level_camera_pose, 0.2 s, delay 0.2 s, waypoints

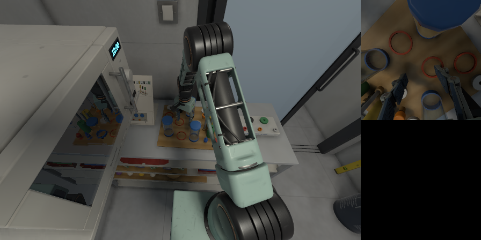R 23 713 544, 0 100 -1, -87 1 50, 70. Base. Camera 760, 0 79 61, 100 0 0
R506678386500600499413501550070 B500500500

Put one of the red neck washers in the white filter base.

R504679387500600499413500549070
